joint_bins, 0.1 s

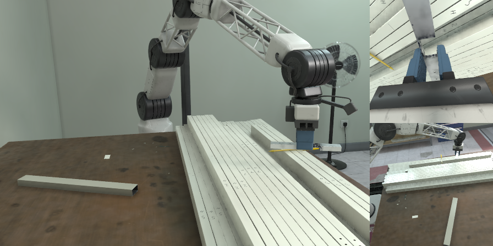R joints -19 36 10 69 0 64 -49, 1027 343 155, 0 0 -100, 92 -38 0, 23. Camera 1823 -55 411, -97 12 -23, 13 99 -3

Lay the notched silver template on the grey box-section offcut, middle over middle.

128 128 128 128 128 128 128 1
